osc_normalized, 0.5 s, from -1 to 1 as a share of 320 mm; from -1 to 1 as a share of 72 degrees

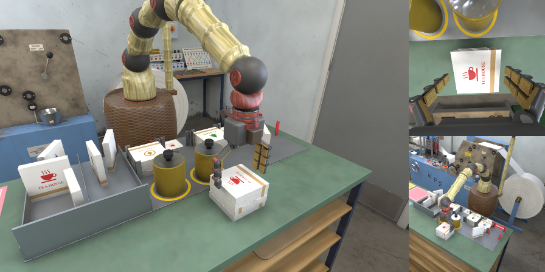R 800 27 84, 0 0 -100, 0 100 0, 132. Base. Camera 1180 -327 456, -76 48 -43, 53 85 1

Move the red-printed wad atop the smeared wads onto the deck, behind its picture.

[-0.003, 0.003, -0.018, -0.001, 0.004, 0.000, -0.29, 0.000, 0.000, 0.000]
